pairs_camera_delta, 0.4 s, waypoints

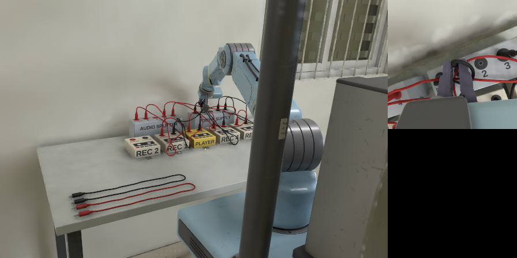R 34 -124 1513, -23 51 83, 95 -5 29, 9. Base. Camera 519, 5 -94 -33

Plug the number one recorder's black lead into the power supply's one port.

position x=+7 y=+11 z=-12 rotation rx=-0.1 ry=+0.0 rz=+0.0 grip=-9 | base forward=+0 left=+0 turn_left=+0.0
